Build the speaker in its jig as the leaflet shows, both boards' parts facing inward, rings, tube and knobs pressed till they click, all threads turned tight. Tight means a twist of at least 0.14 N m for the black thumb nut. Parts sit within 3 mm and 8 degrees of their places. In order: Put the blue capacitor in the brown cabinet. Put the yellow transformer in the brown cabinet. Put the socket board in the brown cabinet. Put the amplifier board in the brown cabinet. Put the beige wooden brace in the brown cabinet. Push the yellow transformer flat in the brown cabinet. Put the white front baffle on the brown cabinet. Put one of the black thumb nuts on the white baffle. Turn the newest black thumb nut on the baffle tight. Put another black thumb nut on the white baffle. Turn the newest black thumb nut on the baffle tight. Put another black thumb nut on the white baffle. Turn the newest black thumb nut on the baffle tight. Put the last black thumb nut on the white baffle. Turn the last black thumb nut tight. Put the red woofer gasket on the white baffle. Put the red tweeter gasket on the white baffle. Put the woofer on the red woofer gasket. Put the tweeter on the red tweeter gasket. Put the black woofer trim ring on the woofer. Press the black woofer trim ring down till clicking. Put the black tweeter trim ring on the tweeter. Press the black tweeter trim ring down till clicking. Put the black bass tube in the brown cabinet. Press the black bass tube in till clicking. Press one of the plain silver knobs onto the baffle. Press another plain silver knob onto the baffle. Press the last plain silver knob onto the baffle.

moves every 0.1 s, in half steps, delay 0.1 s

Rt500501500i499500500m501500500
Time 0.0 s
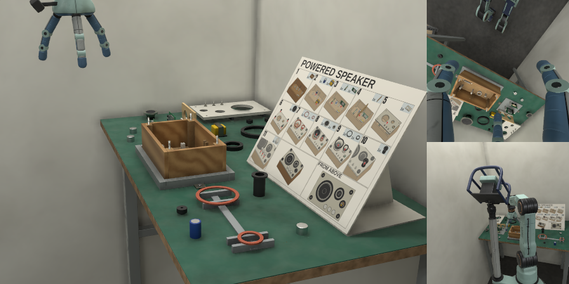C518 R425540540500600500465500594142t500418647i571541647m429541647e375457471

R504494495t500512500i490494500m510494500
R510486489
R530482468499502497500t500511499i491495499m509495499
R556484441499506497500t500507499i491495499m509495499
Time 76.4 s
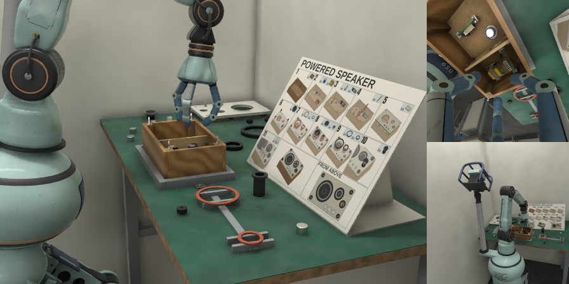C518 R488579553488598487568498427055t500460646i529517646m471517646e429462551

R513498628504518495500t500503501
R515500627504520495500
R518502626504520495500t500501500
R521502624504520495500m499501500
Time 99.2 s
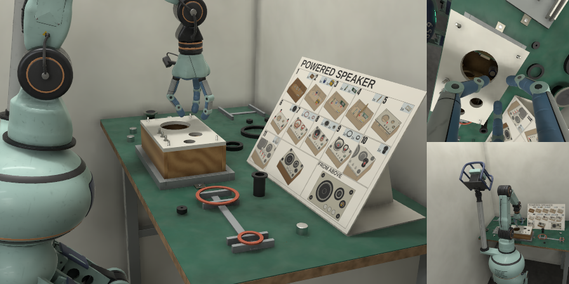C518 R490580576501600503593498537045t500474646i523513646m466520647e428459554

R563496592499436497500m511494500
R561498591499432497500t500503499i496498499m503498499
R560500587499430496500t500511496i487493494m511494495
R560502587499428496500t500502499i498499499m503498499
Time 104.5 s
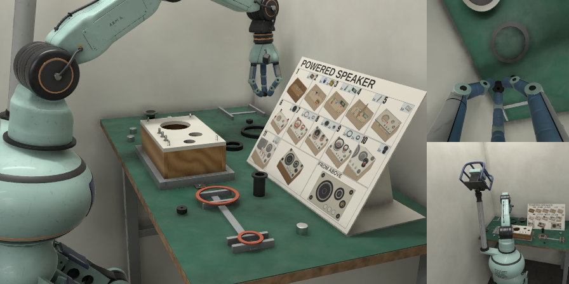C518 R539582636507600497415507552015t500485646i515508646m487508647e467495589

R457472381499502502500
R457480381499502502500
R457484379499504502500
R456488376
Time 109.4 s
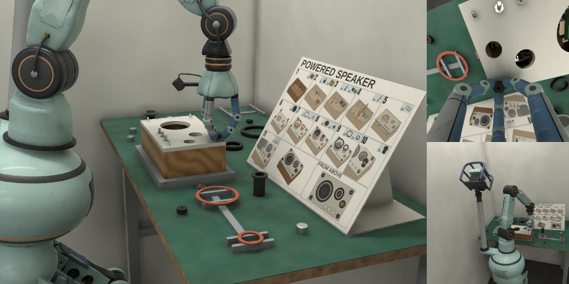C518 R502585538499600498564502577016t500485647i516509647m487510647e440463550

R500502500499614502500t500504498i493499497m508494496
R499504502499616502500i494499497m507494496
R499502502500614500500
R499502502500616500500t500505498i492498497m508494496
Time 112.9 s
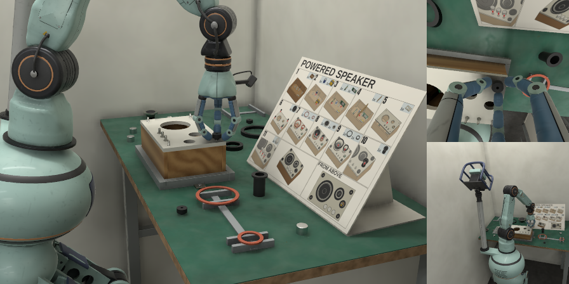C518 R502585538500600500506500400027t500479646i519511647m482512647e440463549

R500498500500384500500
R500498500500382500500
R500500500502382501500
R500502500502380501500
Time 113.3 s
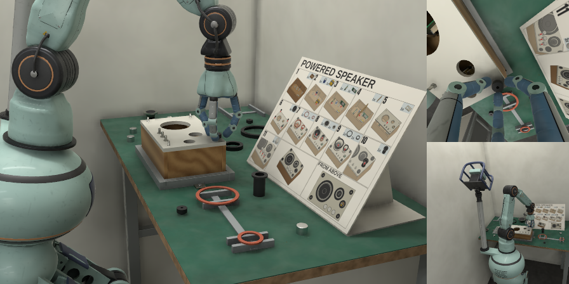C518 R502585538499600500587501450027t500478646i519511647m482511647e440463549

R500500500501380498500
R500500500501380498500
R500500500500382500500
R502500501500382500500
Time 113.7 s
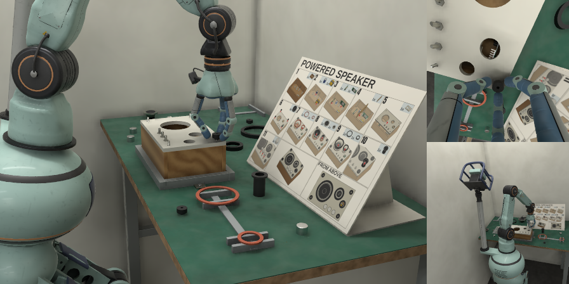C518 R502585538500600500596500527027t500478646i519511647m482511647e439463549

R500500500501382498500
R500500500501380498500
R500500500500382500500
R500500500500380500500
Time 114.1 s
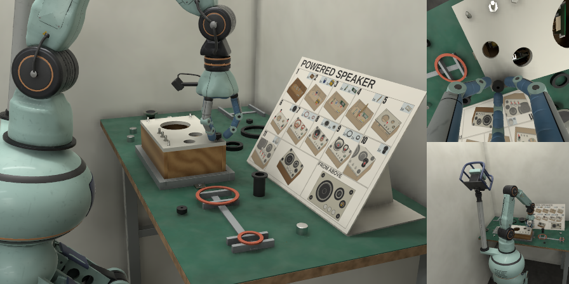C518 R502585538500600500530500596027t500478646i519511647m482511647e439463549

R500500500500380500500
R500500500500382500500
R500500500501382498500
R500500500501382498500
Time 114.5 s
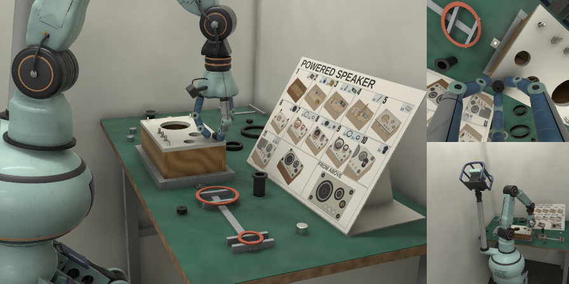C518 R502585538500600500444500583027t500478646i519511647m482511647e440463549

R500500500500390500500
R500500500500430500500
hold
hold
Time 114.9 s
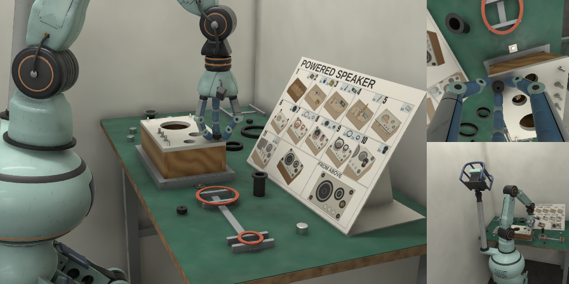C518 R502585538500600500409500542027t500478646i519511647m482511647e440463549

R500500500500500500500
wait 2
R500500500500502500500t500504500i496497500m505496500
hold
R498502499t500504500i495497500
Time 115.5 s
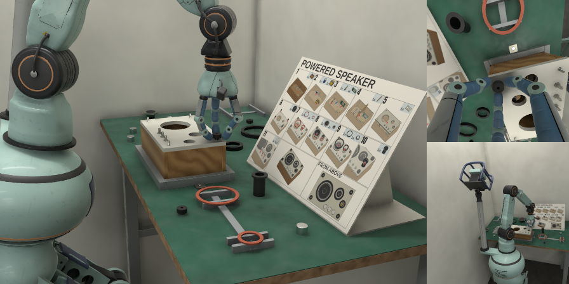C518 R502585538500600500410500543026t500479646i518511647m482511647e440463549

R498502499500508500500t500501500i498499499m502499499
R500500500500550500500t500503498i495497497m506497496
R500500500500594500500t500506497i492495495m510494494
R500500500500614500500t500508497i490495495m511493494
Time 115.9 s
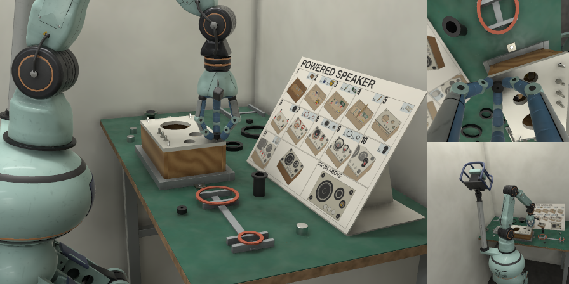C518 R502585538500600500424500565018t500483646i515507646m486509646e439463549

R500500500499616502500t500508496i488496494m511491493
R500498500499618502500t500509496i487496494m512490493
R500498500499620502500i486496493m513490492
R500500500500620500500
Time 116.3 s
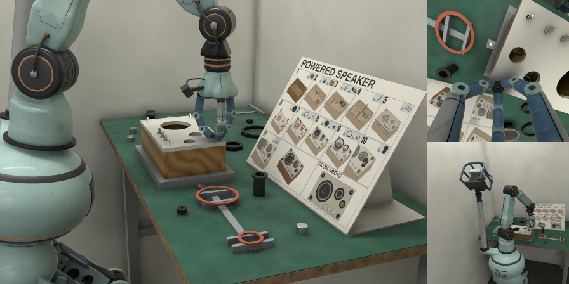C518 R502585538500600500502500600016t500484645i514507645m487509646e440463549

R500498500500620500500m513490492
R500498500499620502500
R501498498499620502500
R501498498500618500500
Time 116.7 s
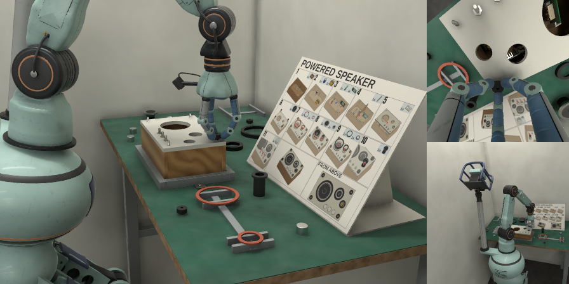C518 R502585538500600500579500561016t500484645i514507645m487509646e440463549

R500498500500620500500
R500498500499618502500
R501498498499618502500i486497493m512489492
R500498500500618500500
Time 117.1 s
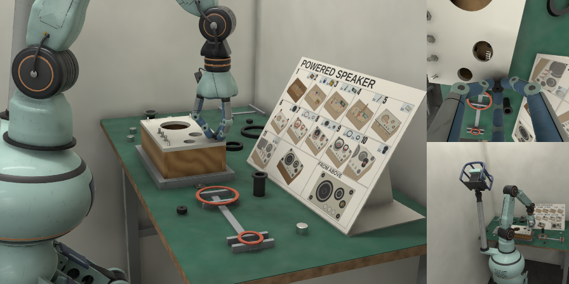C518 R502585538499600500597501476016t500484645i514507645m487509646e440463549

R498498499500620500500
R498498499499620502500
R498498499499620502500
R498498499500620500500
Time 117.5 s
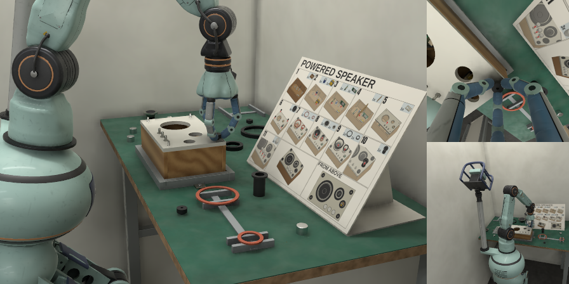C518 R502585538499600501542501409016t500484645i513507645m486508646e440463549

R498498499498618499500
R498498499499618502500
R500498500499618502500
R499498502499618502500
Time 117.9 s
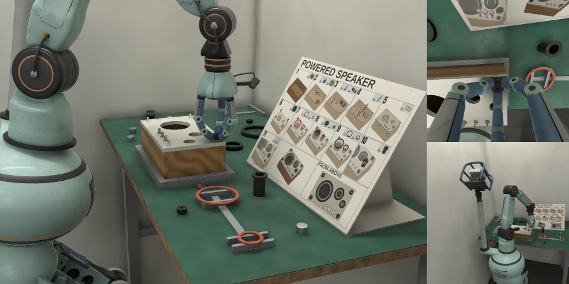C518 R502585538500600501465500406016t500484645i513507645m486508646e440463549

R499498502498618499500
R499498502498620499500
R499498502500610500500
R500498500500568500500
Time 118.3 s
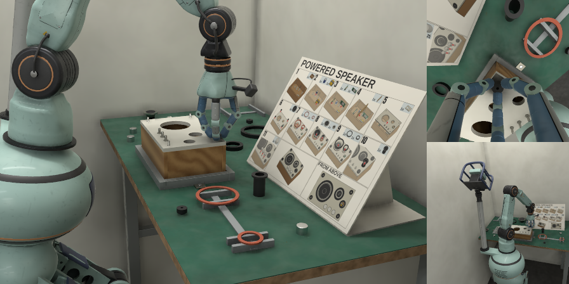C518 R502585538500600500405500469016t500484645i513507645m486508646e440463549

R500498500500524500500
Rt500508496i489498495m511491494
Rt500506497i491499496m509492495
Ri491500497m508492495
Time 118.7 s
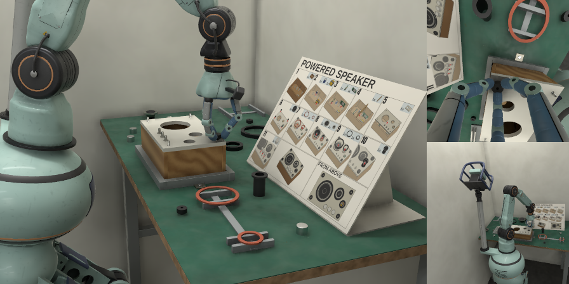C518 R502585538500600501400500499016t500484645i513507645m486508646e440463549

R499498502m509492495
hold
Ri490498496
Rt500503498i495499498m505496497
Rt500501500i501500500m501500500
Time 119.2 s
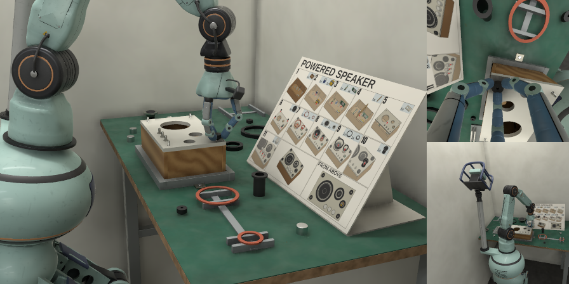C518 R502585538500600500400500498016t500483646i513508646m485508646e440463549

R499498502500474500500t500498500i502501500m498501500
R500498500500428500500t500497500i503502500m497501500
R500498500500394500500
R500500500500384500500t500499500i501501500
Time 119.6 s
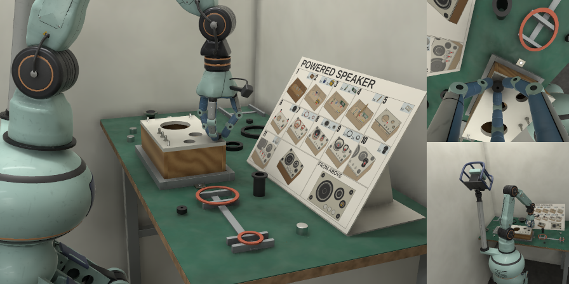C518 R502585538500600500407500464022t500481646i516509646m483509647e439463549

R500500500500380500500i501501500m498502500
R500500500503382499500t500499500i502501500
R500500500503380499500t500498501
R500500500501380498500i502501501
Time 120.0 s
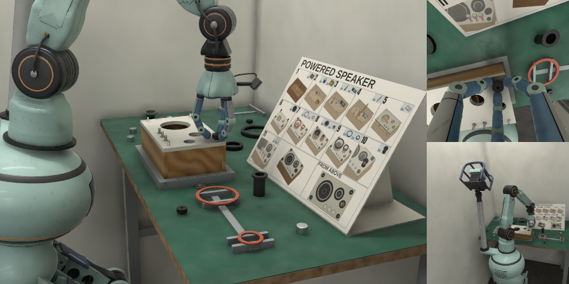C518 R502585538500600501481501402026t500479646i518511646m481510646e439463549

R500500500500380500500
R500500500500380500500
R500500500501380498500
R500500500501380498500
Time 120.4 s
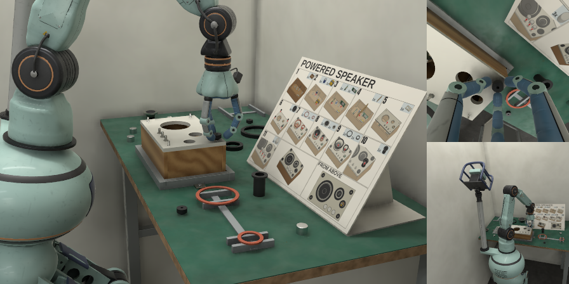C518 R502585538500600500566500425028t500478647i519511647m481511647e439463549

R500500500500382500500
R500500500500382500500
R500500500500380500500
R500500500500380500500
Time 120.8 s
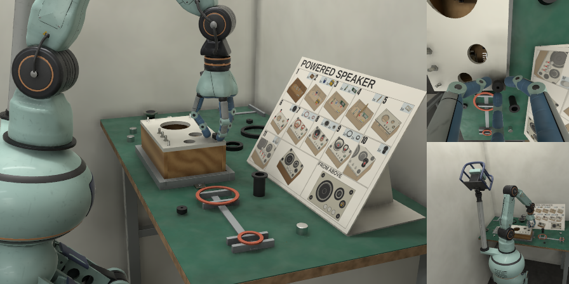C518 R502585538500600500600500504028t500478647i519511647m481511647e439463549

R500500500500382500500
R500500500502382501500
R500500500502382501500
R500500500501382498500
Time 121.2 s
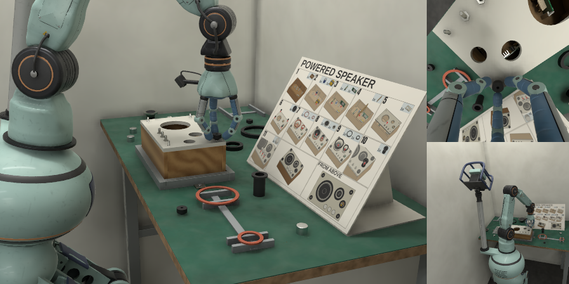C518 R502585538499600501568500573028t500478647i519511647m481511647e439463549

R500500500501382498500
R500500500501380498500
R500500500500380500500
R500500500500382500500
